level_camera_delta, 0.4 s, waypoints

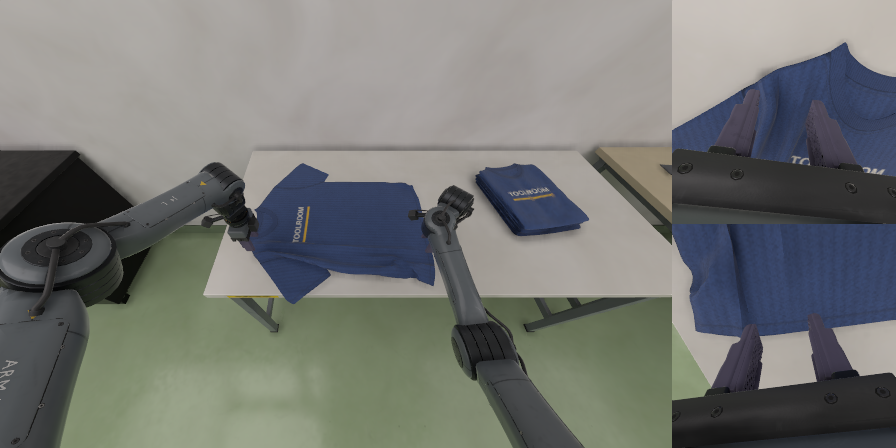R 313 654 392, 0 100 0, 0 0 100, 46. L -287 653 397, 0 100 1, 0 -1 100, 46. Base. Head 0 54. Camera 1531, 0 81 58, 100 0 0

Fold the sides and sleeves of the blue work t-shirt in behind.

R511562481500500500500 L504562507500500500500 B500500500
